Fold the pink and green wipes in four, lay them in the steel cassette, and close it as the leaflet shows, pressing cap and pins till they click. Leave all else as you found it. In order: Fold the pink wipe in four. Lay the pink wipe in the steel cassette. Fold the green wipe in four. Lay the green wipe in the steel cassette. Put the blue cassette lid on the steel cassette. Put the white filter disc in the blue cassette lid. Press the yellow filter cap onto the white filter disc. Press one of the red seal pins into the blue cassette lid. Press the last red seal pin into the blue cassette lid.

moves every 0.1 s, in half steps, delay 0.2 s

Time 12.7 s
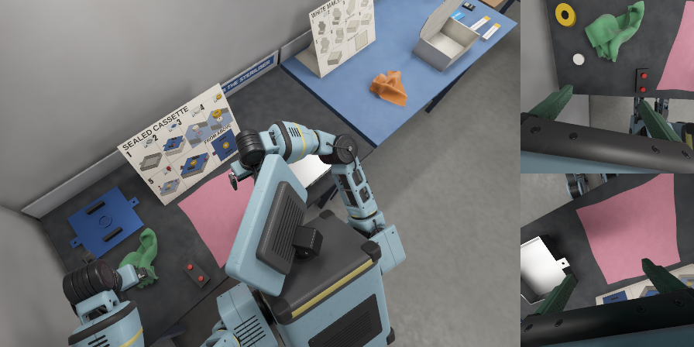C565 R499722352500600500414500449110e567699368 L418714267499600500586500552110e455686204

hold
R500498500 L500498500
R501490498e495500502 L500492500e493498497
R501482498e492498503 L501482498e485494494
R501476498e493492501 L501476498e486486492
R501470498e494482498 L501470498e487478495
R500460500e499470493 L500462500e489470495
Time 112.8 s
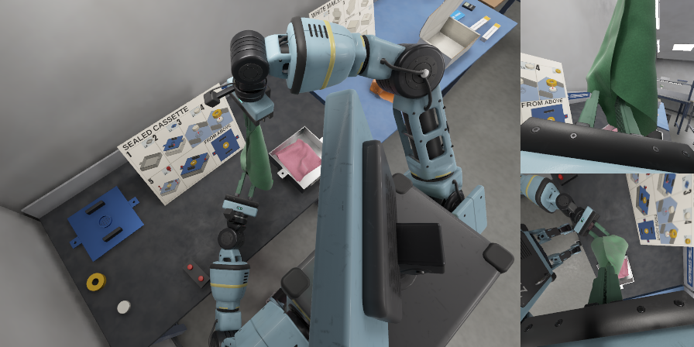C565 R499652357500600500442500582002e575605359 L496720355524474593597500475027e484742228

hold
L498488499
L498480499
L501484498
hold
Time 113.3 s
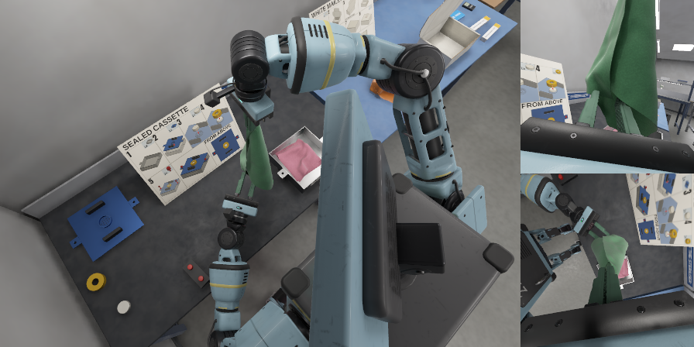C565 R499652357500600500442500582002e575605359 L495719355524474593597500475027e483742228

L500500500
hold
hold
hold
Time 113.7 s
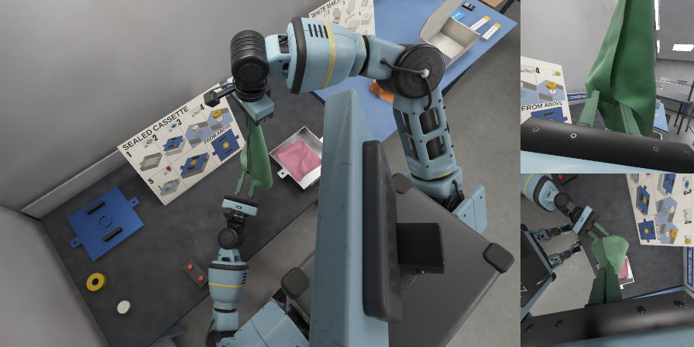C565 R499652357500600500442500582002e575605359 L496717355524474593597500475027e482741228

hold
hold
hold
L500500500500500500490
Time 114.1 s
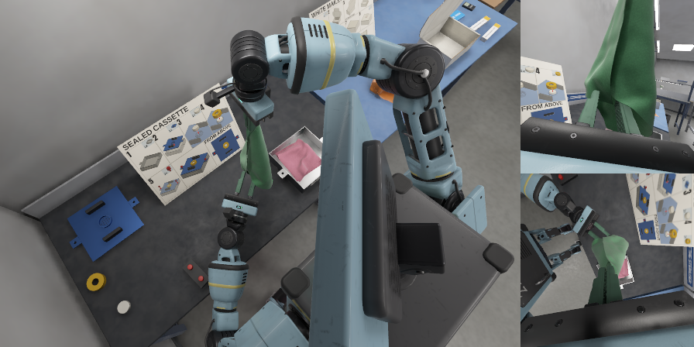C565 R499652357500600500442500582002e575605359 L496717355524473593597500475027e482741228

L500500500500500500490
L500500500500500500490
L500500500500500500491
hold
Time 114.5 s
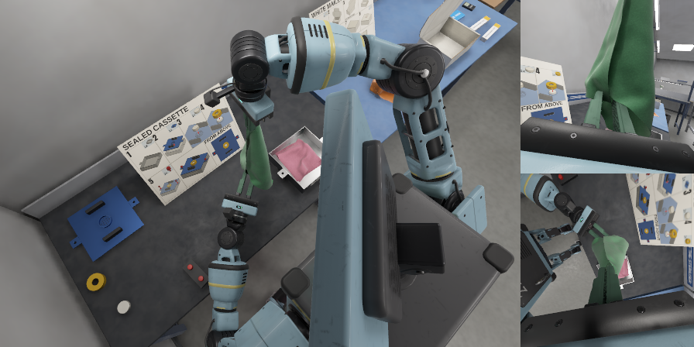C565 R499652357500600500442500582002e575605359 L496717355524473593597500475010e482741228

L500500500500500500495
hold
hold
hold
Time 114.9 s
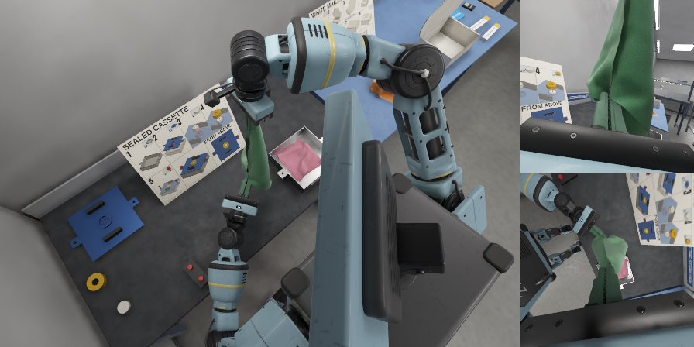C565 R499652357500600500442500582002e575605359 L496717355524473593597500475001e482741228

hold
hold
hold
hold
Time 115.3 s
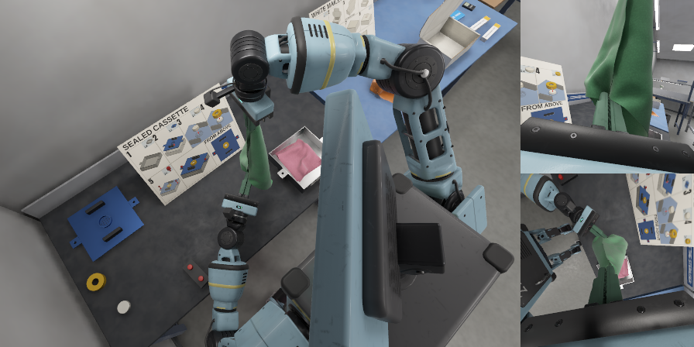C565 R499652357500600500442500582002e575605359 L496717355524473593597500475001e482741228

Le508504501
Le521508502
L500498500e529512503
Le533512505
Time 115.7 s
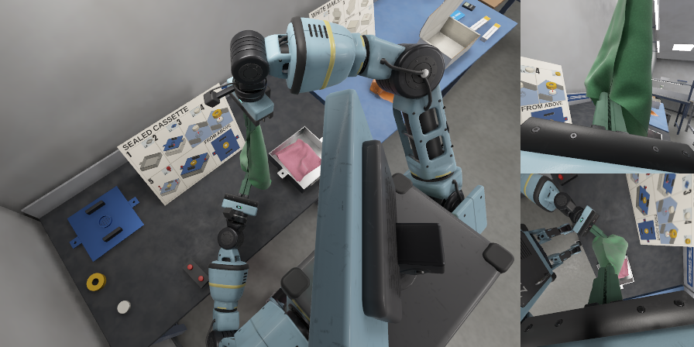C565 R499652357500600500442500582002e575605359 L496717355525474593597500474001e482742228

R500500500 Le537514505
Le543514507
R500500500500496500500 L500500500497500501500e536510506
R505502504500482500500 L495496496489502506500e478492495
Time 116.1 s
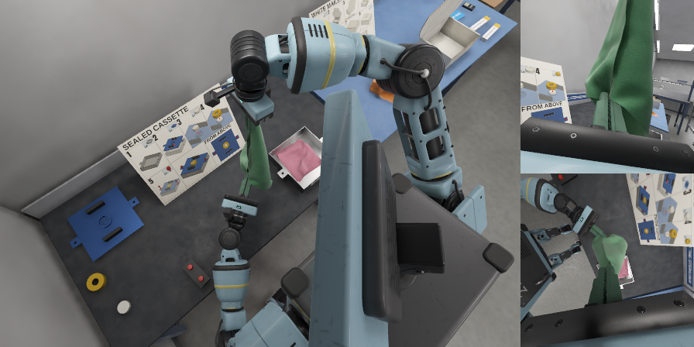C565 R499652357500600500442500582002e575605359 L496717355525473593597500474001e489744229

R510506506500466500500 L491492490480504511500
R511508509500458500500 L488492486479506515500e372446480
R511506509500456500500 L486490486479506513500e408454486
R516506509500456500500 L488490486480506511500e457476495
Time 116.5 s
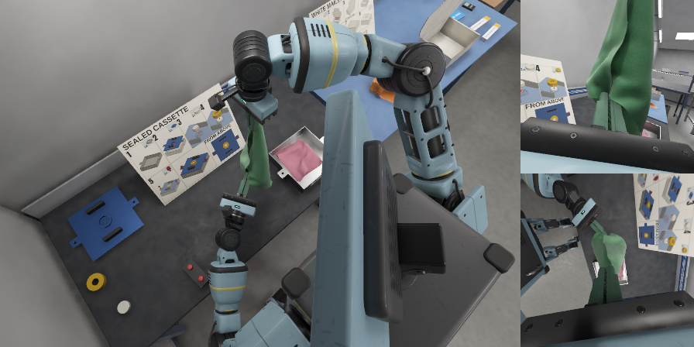C565 R501653358500600500426500567002e577607362 L494716353528486595596504472001e477739226

R520510508500448500500 L489486485477506514500
R524514510500438500500 L487484479470508520500
R526514511500432500500 L482480475465510522500
R527516509499430497500e527518529 L480480470463510521500
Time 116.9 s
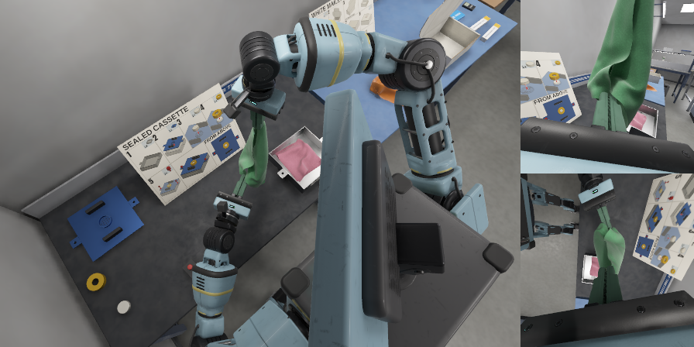C565 R504655360500600500408500540002e579608366 L492713350533503594594508467001e471736226

R529520508499428497500e526516526 L481478466463508521500
R532522507500428500500 L486478466465510522500
R533526505500428500500 L489478465465510522500
R533526503500428500500 L489476465465510522500
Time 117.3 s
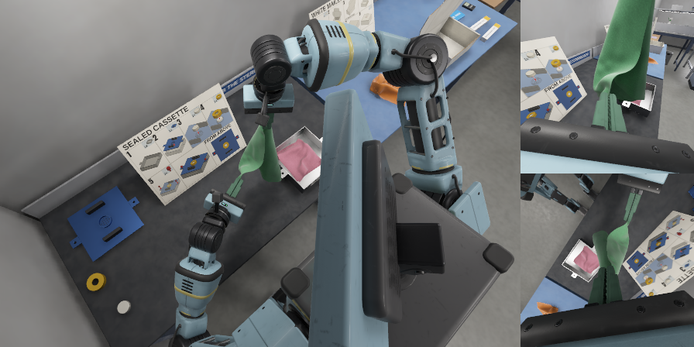C565 R510658362501600500401501488002e585612372 L488708344536533587590513458001e460727228

R535528499498428499500e530524527 L490474461465510522500
R534532497498428499500e527522524 L493474460463510521500
R535532495500428500500 L495474459463510521500
R535536493500430500500 L497474460465510522500
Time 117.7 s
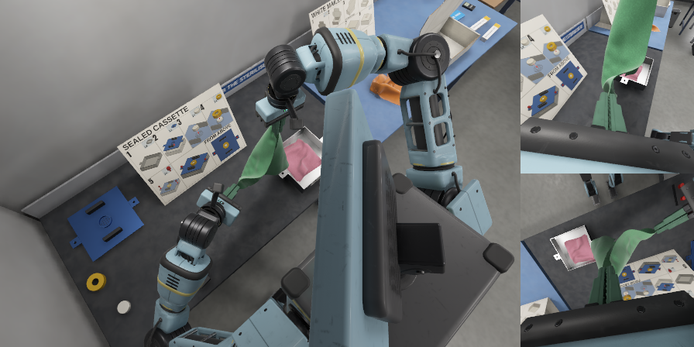C565 R517664362500600500421500439002e591618379 L486703336534559573584515448001e448714234

R534534490498430499500 L499474461465510522500
R534538486498428499500 L501476461465510522500
R533538483500428500500e523528518 L503476460465510522500e480428548
R534538481500428500500e522524515 L507476457463510521500e478412538
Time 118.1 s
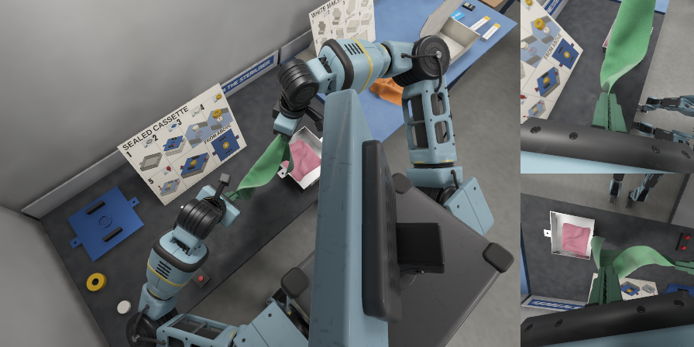C565 R525672360500600500462500407002e597624384 L485697327527581552578514439001e441701244

R535536478500428500500e520526515 L508476456463510521500e481402531
R534538475498430499500e517530516 L510480454466510520500e486404529
R533536473498430499500e514528514 L512482455466510520500e493406527
R534536471498430499500e512528514 L512484455466510520500e500410530
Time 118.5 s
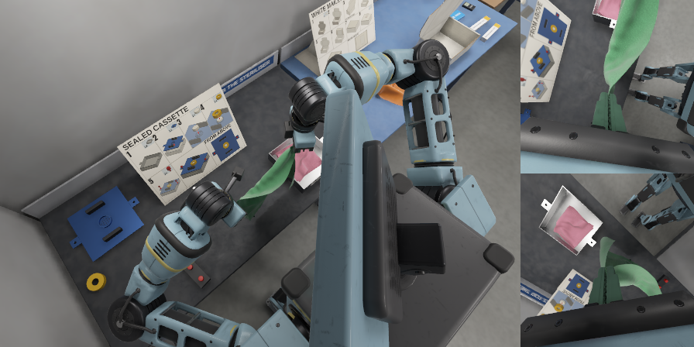C565 R532680356500600500515500401002e601630388 L487692318515595527571509431001e437683252

R528528475499440502500e511520509 L512482462471508518500e507418525
R524524479500452500500 L511488468477506514500e508436518
R514512488500472500500 L508492482485504509500e506460511
R505506493 L503498493
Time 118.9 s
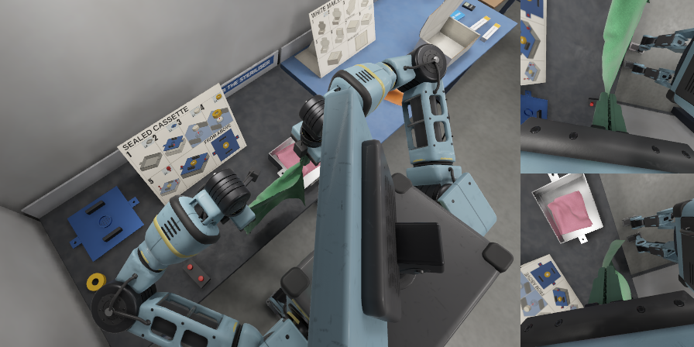C565 R539687351500600500558500419002e604636391 L490689309502600505566502425001e436664258

R498500499500498500500
hold
R500500500
hold
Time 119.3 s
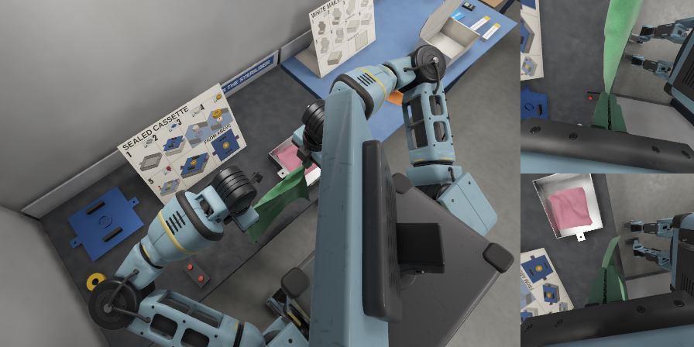C565 R540688350500600500565500424002e604637391 L490688307500600500565500424001e437659259

hold
hold
hold
hold
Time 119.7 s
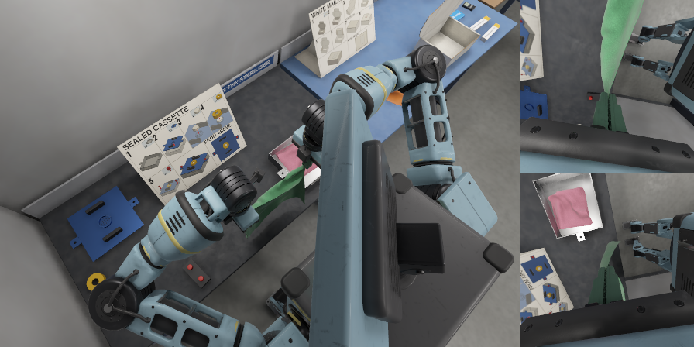C565 R540688350500600500565500424002e604637391 L491688307500600500565500424001e437659259

hold
hold
hold
hold
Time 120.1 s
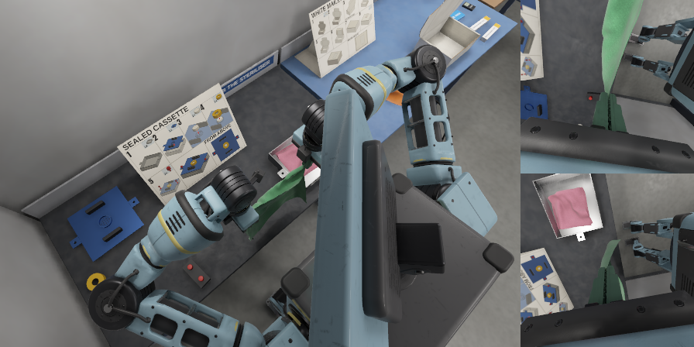C565 R540688350500600500565500424002e604637391 L490688307500600500565500424001e437659259

hold
hold
hold
hold
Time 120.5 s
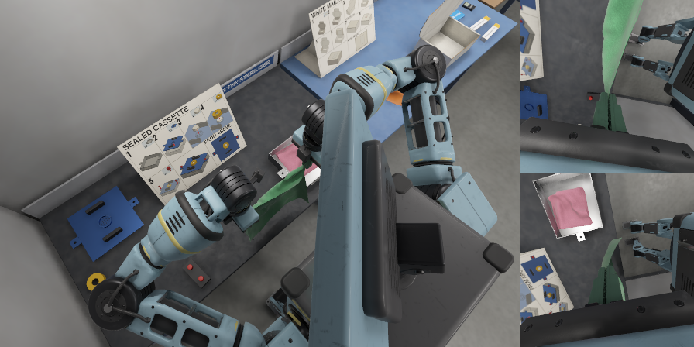C565 R540688350500600500565500424002e604637391 L490688307500600500565500424001e437659259

hold
hold
hold
hold
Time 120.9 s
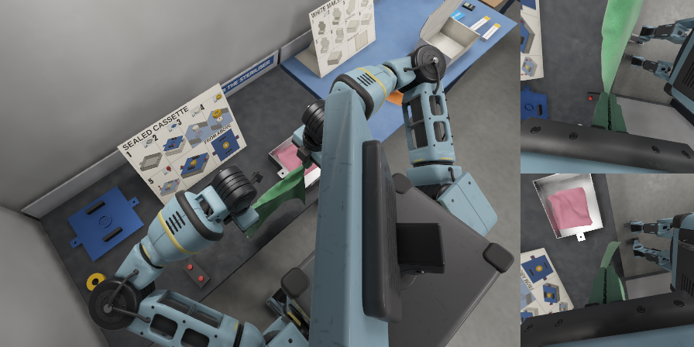C565 R540688350500600500565500424002e604637391 L490688307500600500565500424001e437659259

hold
hold
hold
hold
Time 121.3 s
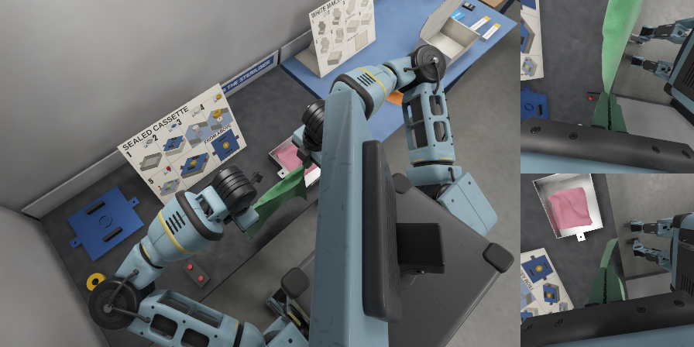C565 R540688350500600500565500424002e604637391 L490688307500600500565500424001e437659259

hold
hold
hold
hold
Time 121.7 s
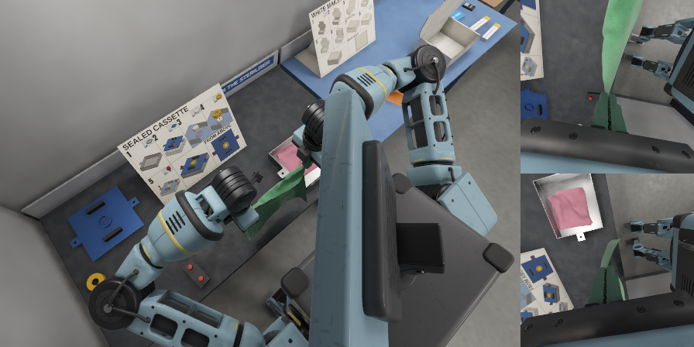C565 R540688350500600500565500424002e604637391 L490688307500600500565500424001e437659259

hold
hold
hold
R497518507509500489500 L491520505e496500488
R491540516521500476500 L481542509e492498477
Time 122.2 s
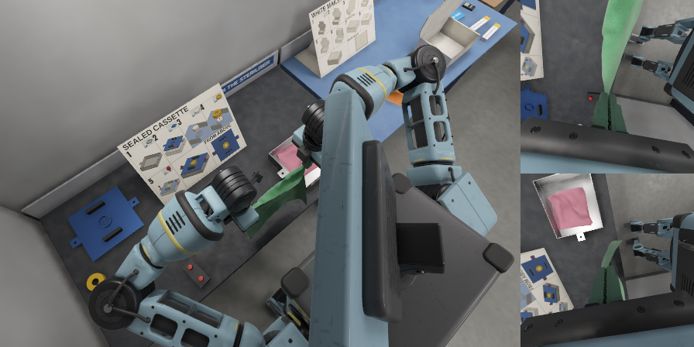C565 R540688350500600500565500424002e604637391 L490688307500600500565500424001e437659259

R484554524531498467500 L469558511499500497500e491498470
R480560528532500464500 L463564515e490508472
R465554531523500475500 L453556524
R451550536 L447550530
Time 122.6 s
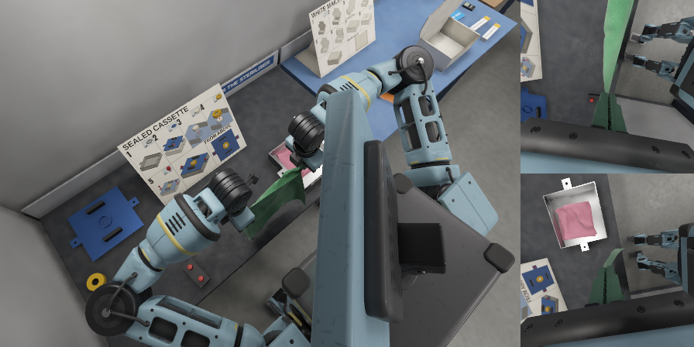C565 R537697353519597516565500424002e588637388 L486698310501600499565499424001e435659254

R443546539 L442546536
R442548541 L443546539
R446550542 L444550542
R449554546 L447554545
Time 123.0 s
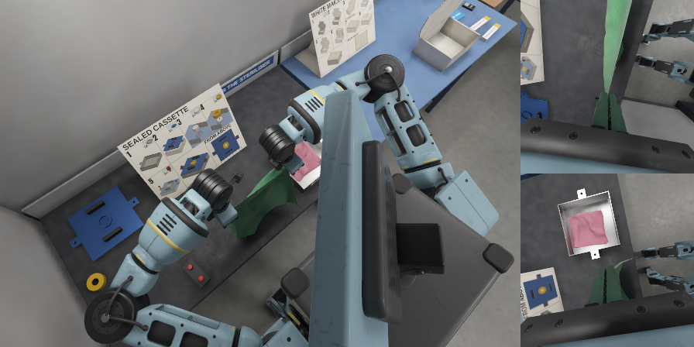C565 R528706360527594522565500424002e579641386 L476707316501600500565499424001e434664252

R452558549e473534493 L450558548
R453562552e473534493 L453560550
R454562554e472538490 L455560551
R454564554 L455564551
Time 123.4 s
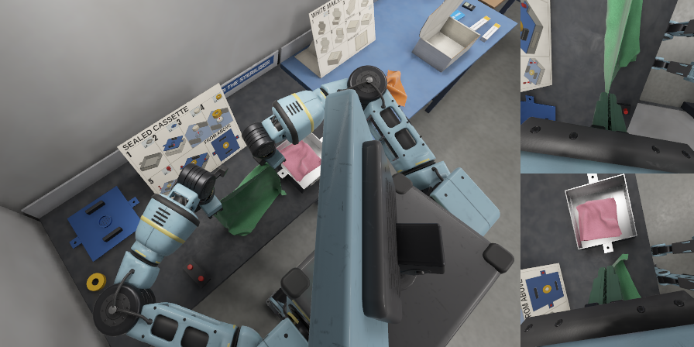C565 R517718369527594522565499424002e572649385 L465719325501600500565499424001e435670255

R454558554 L454560553
R457560552501498503500 L455560551
R465550544 L463550541
R474536532 L473536530
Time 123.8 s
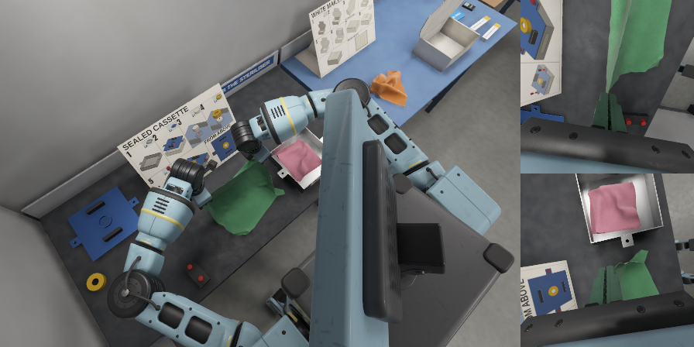C565 R507731380527594521565499424002e565658382 L455732336501600500565499424001e438675261

R486520518502500501500 L487518516
hold
hold
hold
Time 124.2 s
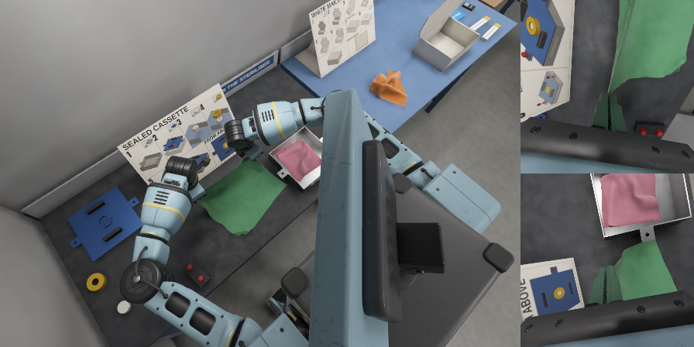C565 R501739387526594522565500424002e560665379 L449740343501600500565499424001e441679267

hold
hold
L498500499
R504492495 L502492494
R511476483 L510476480
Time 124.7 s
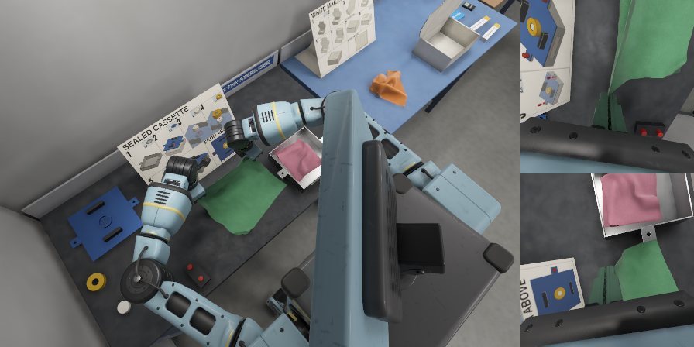C565 R501739387526594522565500424002e560665379 L449740343501600500565500424001e441679267

R518456466e517464511 L518456466
R526442452e519454512 L526442452
R531436446e521454511 L531434446
R530434443498500499500e520456508 L530432443497502501500
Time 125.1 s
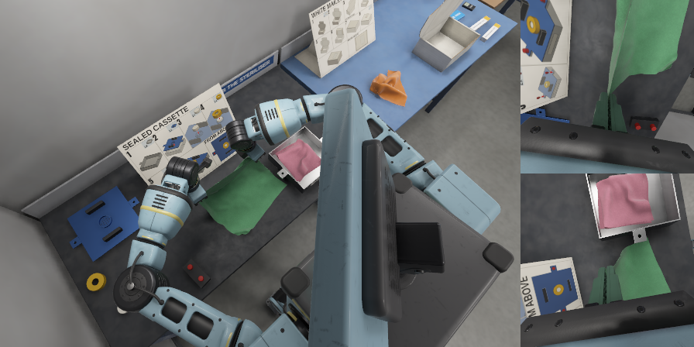C565 R504733382525594523565501424002e562661380 L452734338500600501565500424001e439677263

R528434442e516456502 L526434442
R526440442 L525440439
R523442440 L522442437
R518448440 L518448440
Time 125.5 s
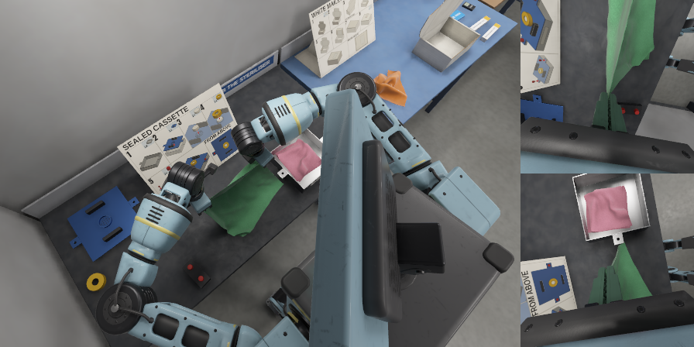C565 R510717369525594523565501424002e567649382 L459718324499600500565501424001e434670252

R509464458 L508464460
R491500501 L490500502
R475530539 L476530538
R468544556 L467542553500500500500
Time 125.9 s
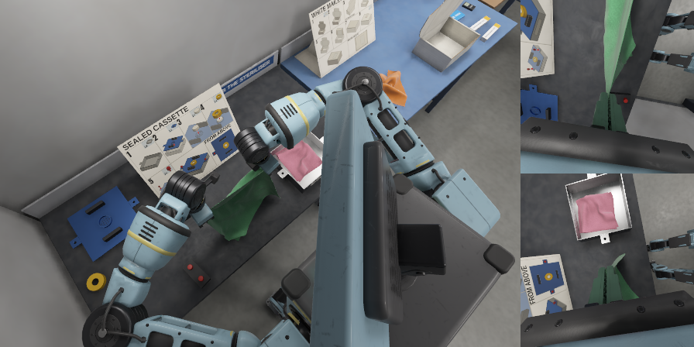C565 R513710360525594523565501424002e567645381 L461711316500600500565500424001e433667246

R464546556e481526494 L463542554
R458550554e475530487 L461550553
R454556554e469540485 L456554555
R452558558e465544479 L451556560
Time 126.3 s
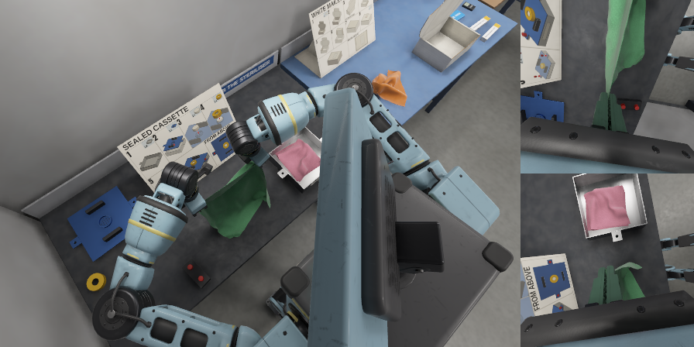C565 R505719371526594522565500424002e564651380 L454720327500600499565499424001e434670252

R451562560e461548473 L451560560
R451556560e458548465 L452556558
R456554555e457550463 L455554551
R464544546 L463542543
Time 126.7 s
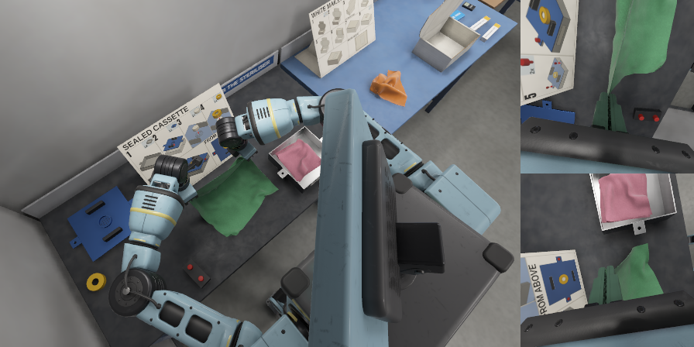C565 R495731383526594521565499424002e557660376 L444732339500600500565499424001e438675262

R474532531 L474530531
R488514514 L487512516
hold
hold
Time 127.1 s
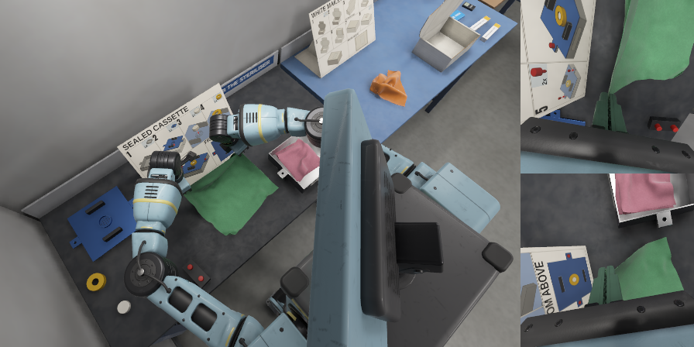C565 R489739391526594521565499424002e549669368 L437740347500600500565500424001e443679271

hold
hold
hold
hold
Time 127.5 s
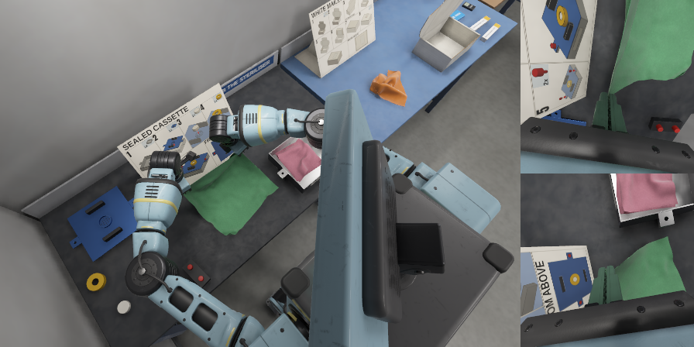C565 R489739391526594522565500424002e548670368 L437740347500600500565500424001e443679271

L499500502
hold
hold
hold
hold
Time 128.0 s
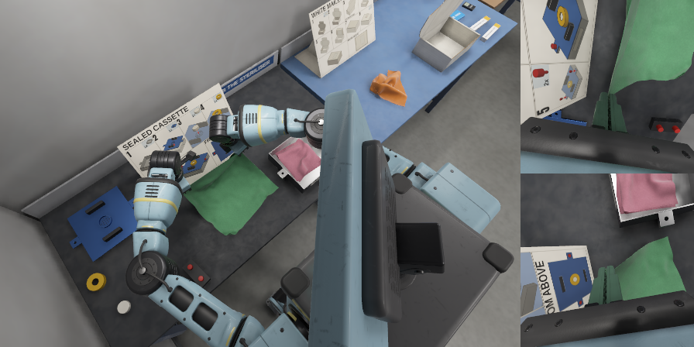C565 R489739392526594522565500424002e548670368 L437740348500600500565500424001e443679271

R505502498502496501500 L519504484500494500500
R512506496503492499500 L541510469500488500500
R523512492501486498500 L556514458498484499500e483506463
R532518485500484500500 L563518452498482499500
R545528475503484503500 L563526452503486503500
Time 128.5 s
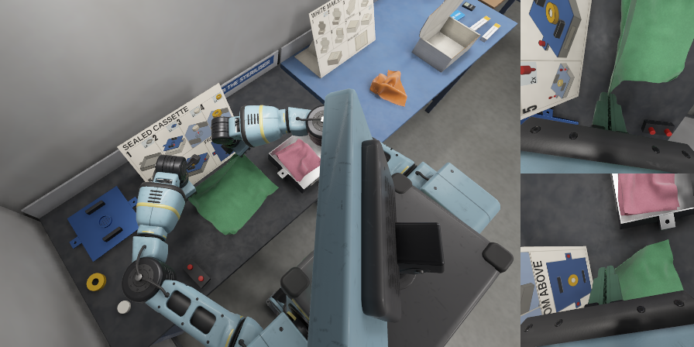C565 R490740391525594524568500427002e550669370 L442741344499600500569501428001e442680268

R553538466508488508500 L558536453508492508500
R556544458509494510500e546494536 L554540453510498508500
R552546457510498513500e537498526 L551544456512500512500
R547550459513500516500e529506519 L545550458515500517500
